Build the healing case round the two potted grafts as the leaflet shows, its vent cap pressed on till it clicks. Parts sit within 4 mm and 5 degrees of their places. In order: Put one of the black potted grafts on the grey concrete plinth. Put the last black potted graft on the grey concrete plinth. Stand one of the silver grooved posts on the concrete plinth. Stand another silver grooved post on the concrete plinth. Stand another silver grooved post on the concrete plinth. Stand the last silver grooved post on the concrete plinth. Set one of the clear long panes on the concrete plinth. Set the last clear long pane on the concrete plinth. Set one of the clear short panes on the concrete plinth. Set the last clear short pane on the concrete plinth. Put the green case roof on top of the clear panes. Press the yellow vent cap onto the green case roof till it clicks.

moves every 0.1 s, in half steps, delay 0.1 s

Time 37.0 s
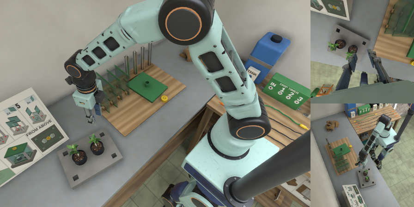C551 R449663366494600503527499596042e518540338

R520494603505514508500
R518494603505514508500
R520494603505514510500e509500529
R520494605505514510500e509502531
R520494603505514508500
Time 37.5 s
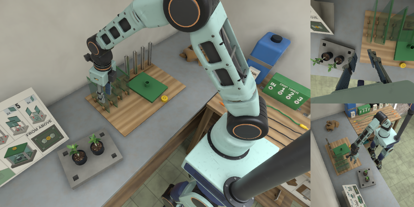C551 R455661397486599508541498591042e521539348

R520494605505514508500
R521494606505514510500
R520492605507514509500
R520494603507514507500
R520494603505514508500
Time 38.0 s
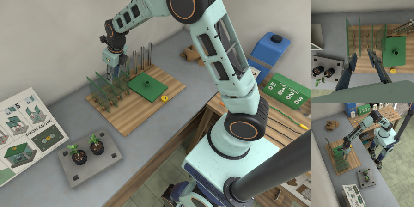C551 R460659425481597515553497585042e523542360

R520494605505514510500
R521494606505514510500
R520494605505514510500
R520494605505514510500
R520494601507514509500
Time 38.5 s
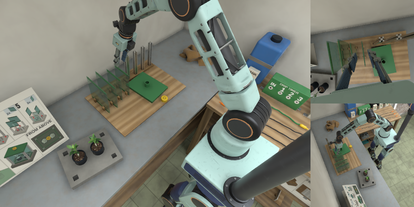C551 R465657451476595520562499578042e526548374

R520494597507514507500
R515496575505510506500
R509496553503506506500
R505498526502504504500
hold
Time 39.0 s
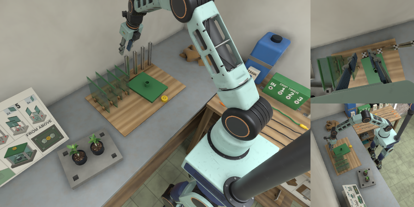C551 R469656469473593525569500573042e527554382

hold
R500498500
hold
hold
hold
R500520500
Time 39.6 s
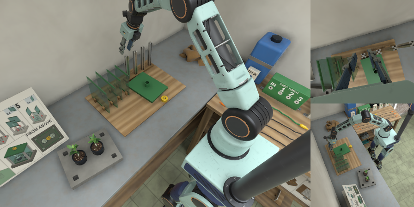C551 R469656469473593526569500573042e527554382

R500540500
R502558500
R502560500
R500550500
R498534500
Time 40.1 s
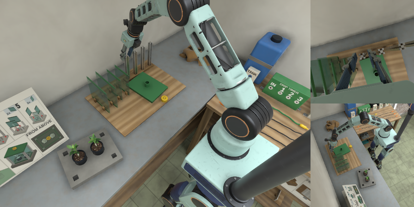C551 R469670469473593526569500573042e526560386

R500516500
hold
hold
R500500500500500500465
hold
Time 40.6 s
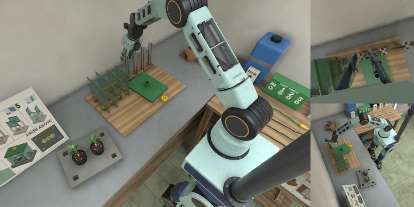C551 R469672469473593526569500573037e525560386

hold
hold
hold
hold
hold
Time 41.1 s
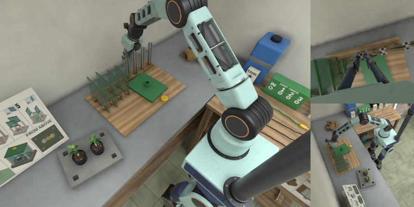C551 R469672469473593526569500573019e525560386

hold
R500478500
R500454500
R500438498
R497432494
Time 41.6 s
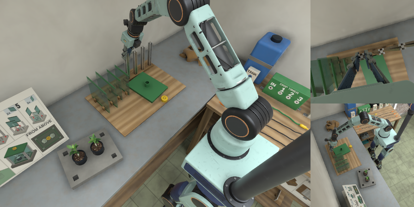C551 R469662469473593526569500572019e527557384

R493420487e501466466
R488408477
R485398471500502500500
R485396469
R485396469
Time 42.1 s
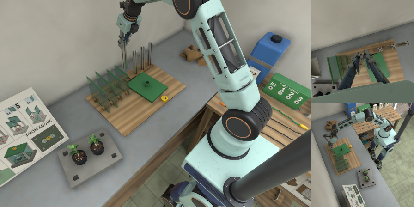C551 R466639463473593526570500572019e529546373

R483400466
R477424448500502498500
R465446427500504500500
R457474408500504500500
R454494404500504498500
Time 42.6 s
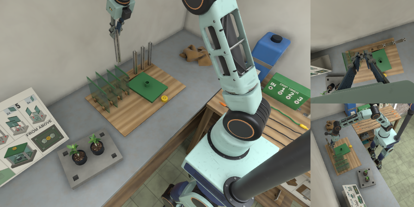C551 R458620446473593527571500570019e530537360

R454504402500506498500
R454504402
R454502400500504500500
R454502402498504500500
R454504402498504500500
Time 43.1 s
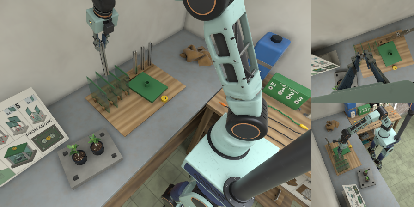C551 R446621419475593528574500567019e529534346

R454506402500504500500
R456512404500504500500
R456520404498504500500
R457530408498504500500e476512456
R457540408500504500500
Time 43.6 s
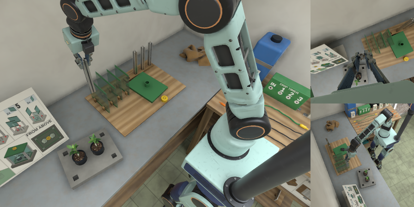C551 R434626393476593528577500564019e525534334

R457548410500504500500
R459548412500504500500
R462548415
R461550413500502500500
R459552412500504500500
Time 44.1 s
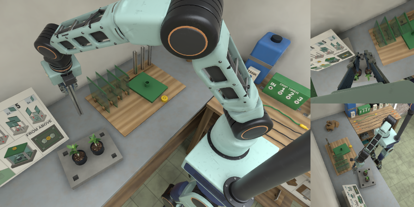C551 R423639369477593530579500561019e516541323

R459550412500504500500
R459548414498504502500
R462548415498504502500
R462554415
R464556423500502500500
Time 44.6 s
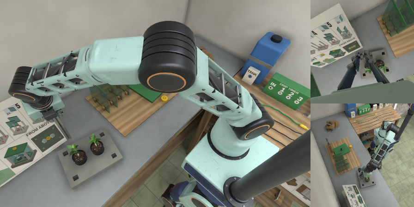C551 R411655343478593530581500558019e506553311

R477552452
R490542479
R497524494
hold
hold
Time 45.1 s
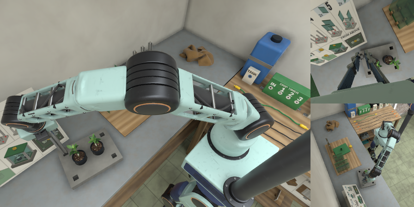C551 R409662338478593530582500558019e502559307

hold
R500500502500502500500
hold
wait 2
R500508500
R500516500
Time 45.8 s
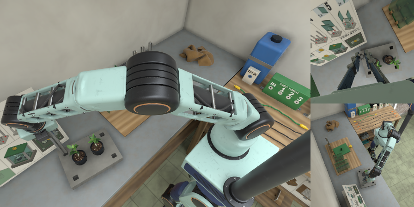C551 R409662338478593530582500557019e502560307

R500520500
R502518500
R502514500
R500514500
R500518500
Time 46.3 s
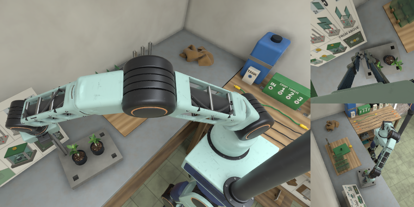C551 R409668339478593530582500557019e501562307

R500520500
R500520500
R500516500
R500508500
hold
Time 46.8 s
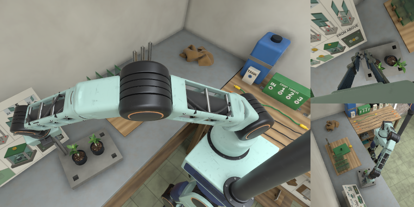C551 R409672338479593530582500557019e499564306

hold
R500504500500500500517
hold
hold
hold
hold
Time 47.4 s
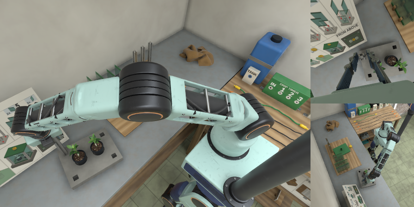C551 R409672338478593530582500557036e499564306

hold
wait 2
R500474500
R500446502500500500506
R505424508
R512422519
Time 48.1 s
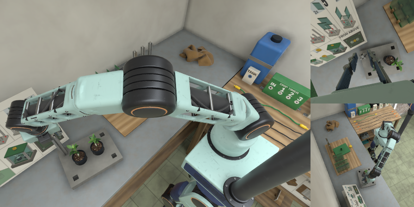C551 R409662339478593530582501557042e503559307

R525448550500498498500
R540480582500496500500
R548500596500496500500
R547500594500496500500
R547500594500496498500
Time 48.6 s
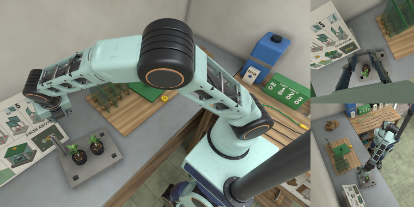C551 R420656362477593530580501560042e509548318

R550500596500496498500
R550500598500496500500
R547500594500496500500
R550500598
R548500598500496500500
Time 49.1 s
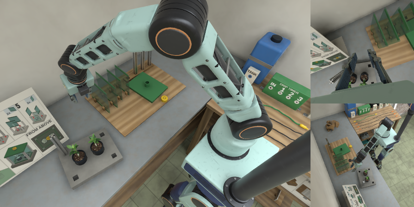C551 R432656386477593529578500563042e514542332

R548500596500496500500
R548500596500496500500
R549500594500496500500
R550500596500496500500
R548500596500496500500
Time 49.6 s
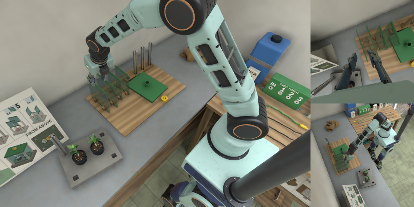C551 R446656412475593528575500566042e520540349

R545500594
R548500596500496500500
R547500594
R550500596500496500500
R547500594500496502500
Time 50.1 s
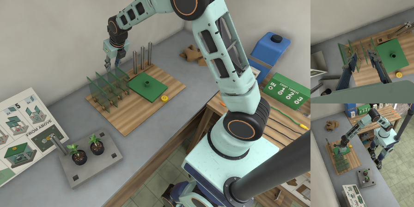C551 R460656441475593527573500569042e527543366

R548500596502496502500
R548500596502496500500
R548500596500496500500
R548500596
R548500596500496502500
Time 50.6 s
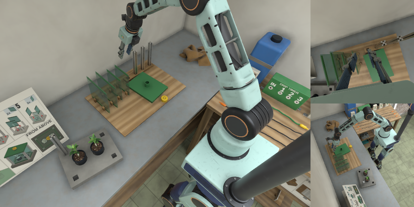C551 R473656467474593526570500571042e534550382

R545500588
R537500573502498500500
R523500548502498500500
R511500525
hold
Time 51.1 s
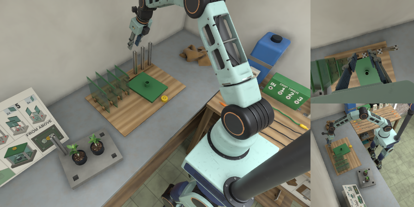C551 R480656481473593525569500573042e538557393

hold
hold
hold
hold
R500520498
R502540496
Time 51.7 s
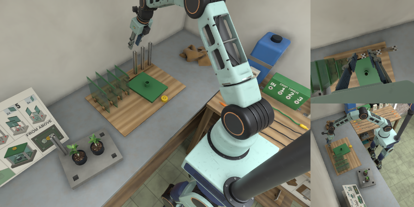C551 R480657481473593526569500573042e538557393

R502558498
R500562500
R500552500500500502500
R500534498
R502516500
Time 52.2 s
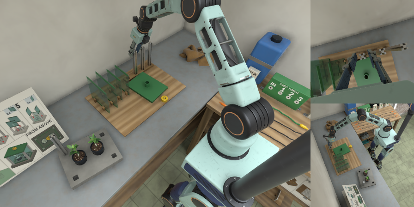C551 R480670481472593526569500573042e537563396

hold
hold
R500498500500500500465
hold
hold
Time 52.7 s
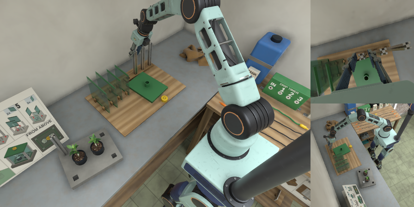C551 R480671481472593526569500573037e537563396

hold
hold
hold
hold
hold
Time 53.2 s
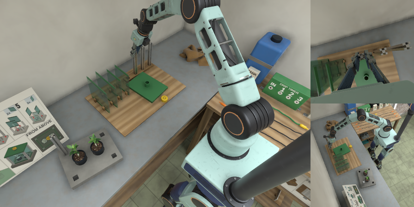C551 R480671481472593526569500573019e537563396

R500478500
R500454498e496476482
R503440490e500466476
R508440477
R521450448500502500500
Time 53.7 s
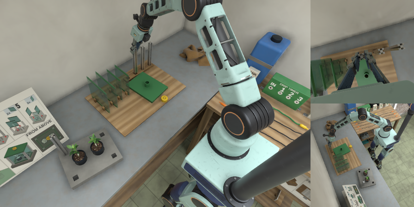C551 R481661478472592526569500573019e538556392

R534458418
R538470400500502498500
R536480394498504498500
R532490394
R529496391498502498500
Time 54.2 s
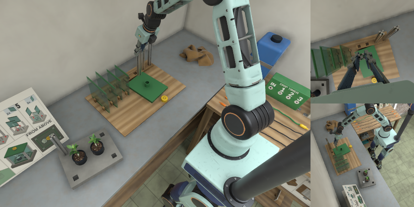C551 R489653456473592527571500571019e546536373

R523498389498502498500
R517498388498504498500
R513498390498504498500
R511498388498504498500
R507498389498504498500
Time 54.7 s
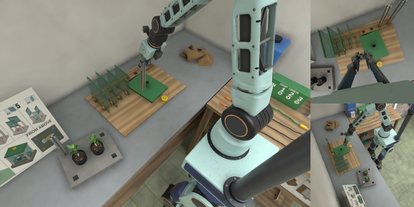C551 R495653423474592528573500568019e551526354

R499498388
R491498388498504498500
R487498391
R479498392500504500500
R475498394500504500500
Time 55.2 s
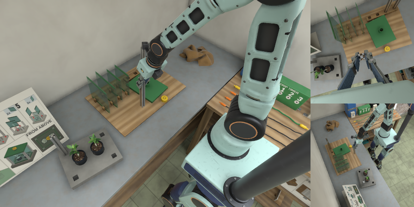C551 R493652395475593529575500566019e556522337

R467498393498504500500
R460498395498504500500
R454500398498504500500
R448500399500504500500
R444498401500504500500
